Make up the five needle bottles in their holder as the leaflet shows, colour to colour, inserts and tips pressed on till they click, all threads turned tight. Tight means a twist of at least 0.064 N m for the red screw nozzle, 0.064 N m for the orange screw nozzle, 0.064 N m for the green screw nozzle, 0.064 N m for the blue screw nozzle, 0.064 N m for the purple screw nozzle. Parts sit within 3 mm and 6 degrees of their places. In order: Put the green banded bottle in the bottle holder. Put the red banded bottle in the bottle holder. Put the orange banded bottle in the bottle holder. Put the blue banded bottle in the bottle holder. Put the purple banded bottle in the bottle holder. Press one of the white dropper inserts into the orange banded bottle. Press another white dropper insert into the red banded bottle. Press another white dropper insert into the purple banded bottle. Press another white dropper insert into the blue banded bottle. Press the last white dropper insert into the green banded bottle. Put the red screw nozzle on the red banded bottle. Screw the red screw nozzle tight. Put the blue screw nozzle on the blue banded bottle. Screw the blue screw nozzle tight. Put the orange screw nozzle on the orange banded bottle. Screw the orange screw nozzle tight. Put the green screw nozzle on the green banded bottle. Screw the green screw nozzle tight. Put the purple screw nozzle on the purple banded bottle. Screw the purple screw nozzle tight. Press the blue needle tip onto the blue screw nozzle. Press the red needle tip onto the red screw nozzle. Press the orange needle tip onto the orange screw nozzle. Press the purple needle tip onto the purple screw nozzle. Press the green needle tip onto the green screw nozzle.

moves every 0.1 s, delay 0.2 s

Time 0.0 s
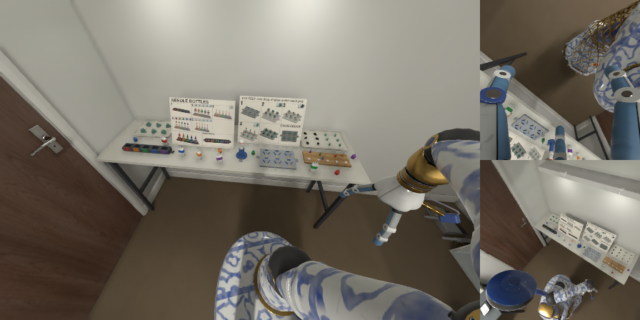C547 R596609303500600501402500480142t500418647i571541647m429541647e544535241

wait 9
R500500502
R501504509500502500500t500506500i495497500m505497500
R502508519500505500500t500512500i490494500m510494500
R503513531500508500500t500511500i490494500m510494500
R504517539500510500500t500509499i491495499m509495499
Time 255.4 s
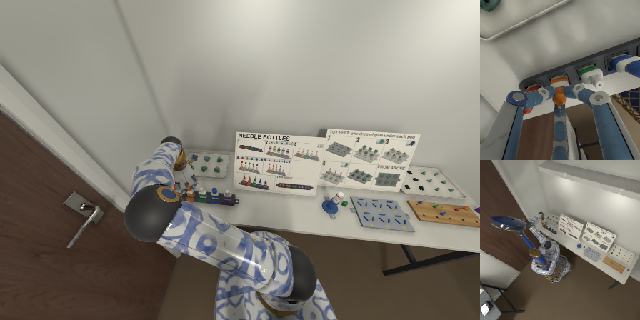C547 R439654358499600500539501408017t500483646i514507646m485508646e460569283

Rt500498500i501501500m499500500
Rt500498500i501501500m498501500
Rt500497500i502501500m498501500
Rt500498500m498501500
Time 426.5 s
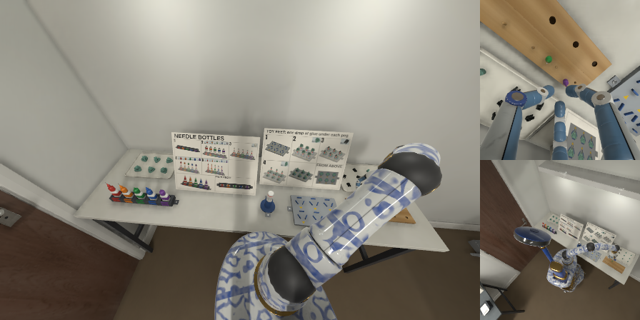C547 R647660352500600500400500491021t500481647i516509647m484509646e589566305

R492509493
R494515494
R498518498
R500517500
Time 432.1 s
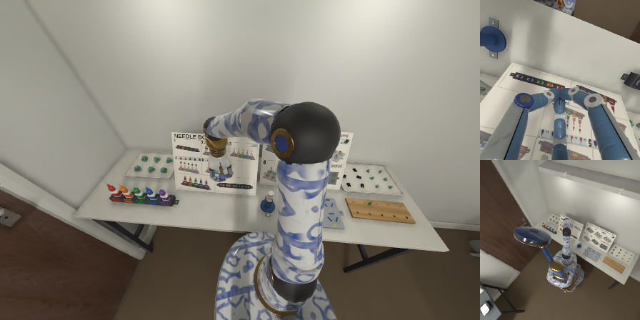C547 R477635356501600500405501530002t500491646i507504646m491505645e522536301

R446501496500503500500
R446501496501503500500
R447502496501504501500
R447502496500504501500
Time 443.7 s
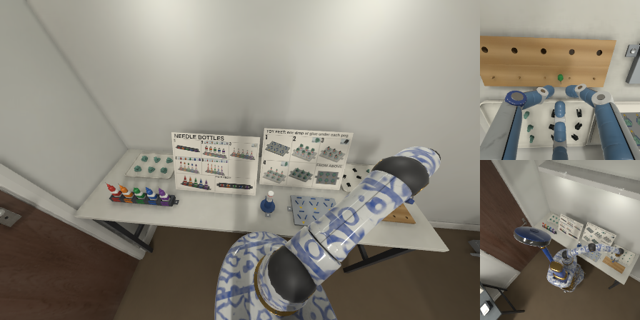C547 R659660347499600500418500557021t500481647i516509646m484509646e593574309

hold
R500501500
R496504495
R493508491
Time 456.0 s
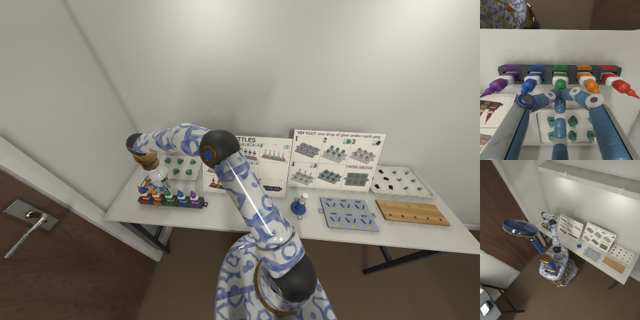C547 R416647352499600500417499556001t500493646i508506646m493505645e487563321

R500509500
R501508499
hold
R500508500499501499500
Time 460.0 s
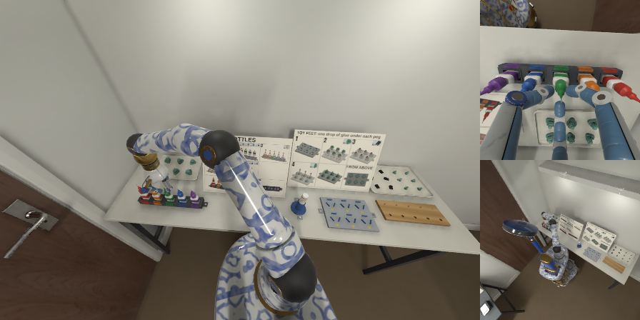C547 R416646352500600500415500553022t500481647i517510646m483509646e488563321

R499456494
R499460493
R499470494
R500479496
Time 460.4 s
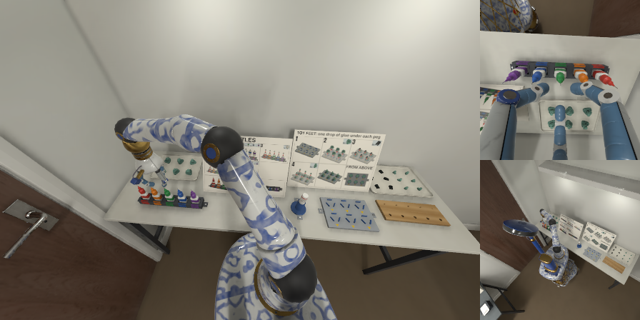C547 R416629351500600500416500554040t500472647i524513646m476514646e489558318

R500489498
hold
hold
hold
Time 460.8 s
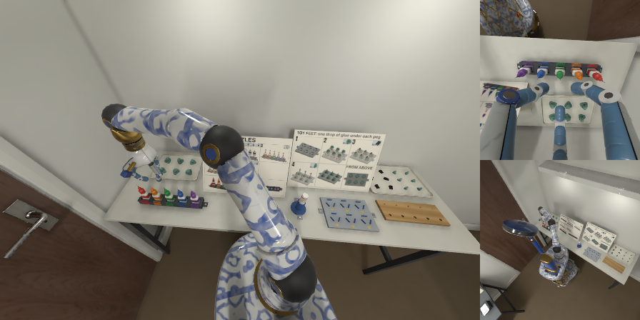C547 R416620348500600500416500554040t500472647i524514646m476514646e489556316

hold
hold
hold
hold
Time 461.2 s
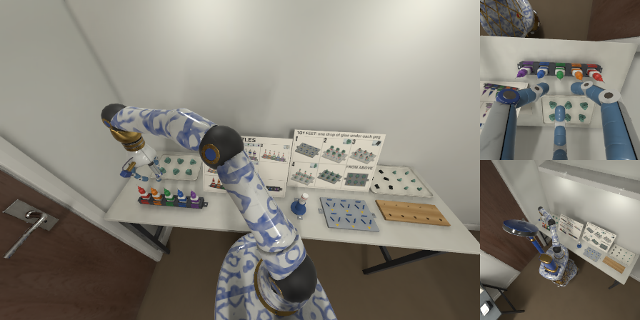C547 R416620348500600500416500554040t500472647i524514646m476514646e489556316

hold
hold
hold
hold
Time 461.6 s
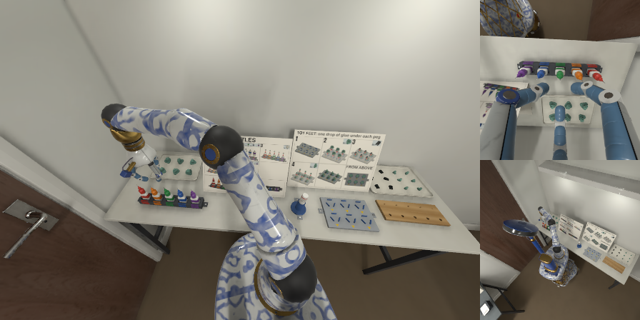C547 R416620349500600500416500554040t500472647i524514646m476514646e489556316

done
